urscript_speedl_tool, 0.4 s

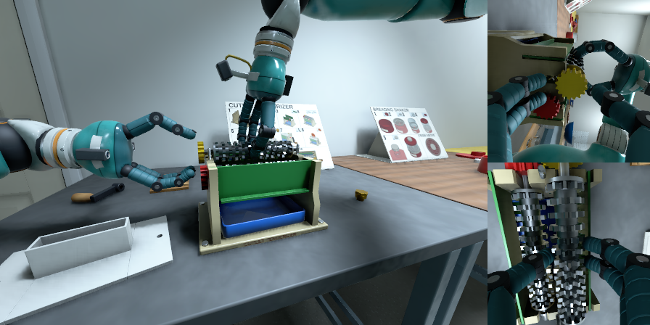R 15 46 312, -19 97 13, -26 -17 95, 30, tips 0 -24 144, 12 23 146, -12 23 146. L -101 54 281, 96 10 27, 10 -100 3, 50, tips 0 34 145, 12 -32 147, -12 -33 147. Base. Head -46 14. Camera 188, 0 24 97, 100 0 0

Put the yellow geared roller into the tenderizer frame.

speedl(in_tool([0.000, 0.000, 0.000, 0.00, 0.00, 0.00]), a=5) # right
rq_move(224) # right
set_thumb([0.000, -0.013, 0.013]) # right
set_index([0.000, 0.011, 0.008]) # right
set_middle([0.000, 0.008, 0.003]) # right
speedl(in_tool([0.003, 0.000, 0.034, 0.00, 0.01, 0.00]), a=5) # left
rq_move(154) # left
set_thumb([0.000, 0.000, 0.000]) # left
set_index([0.000, 0.000, 0.000]) # left
set_middle([0.000, 0.000, 0.000]) # left
set_base([0.000, 0.000, 0.000])
set_head([0.00, 0.00])
